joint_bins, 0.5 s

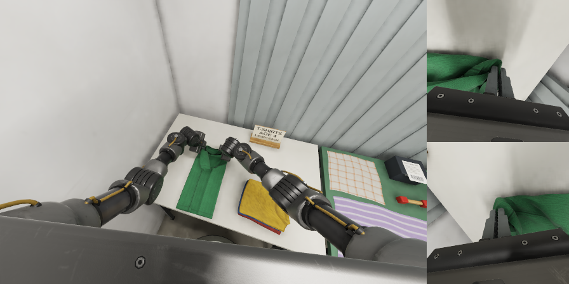R joints 36 -4 -48 48 -12 -52 -21, 623 -9 40, 45 9 -89, -88 18 -43, 4. L joints 32 0 -15 48 -23 -51 -68, 651 123 40, 38 -22 -90, 89 -18 42, 4. Torso joints 915. Base. Head 6 54. Camera 114 8 822, 59 6 -81, 10 -99 0

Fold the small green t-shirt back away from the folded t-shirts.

121 135 125 151 129 116 131 11 117 131 129 152 124 118 133 11 128 149 128 126 128 128
